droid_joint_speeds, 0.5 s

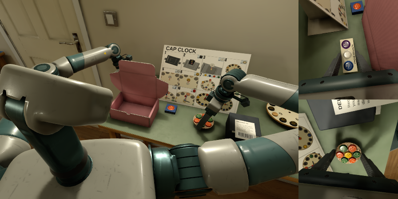R joints 20 102 -19 133 101 -69 -9, 406 -430 33, 18 19 -96, -73 68 -1, 95. L joints 95 4 -96 57 -57 75 -66, 681 -123 33, -20 -43 -88, -91 42 0, 50. Torso joints 569. Base. Camera -126 -145 644, 76 -4 -65, -9 -100 -4

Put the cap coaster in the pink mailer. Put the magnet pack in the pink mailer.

[-0.01, 0.01, 0.25, -0.06, 0.17, -0.18, -0.01, 0.30, 0.09, -0.01, 0.06, -0.05, 0.04, 0.11, 0.03, 0.64, -0.001, 0.000, 0.000, 0.000]
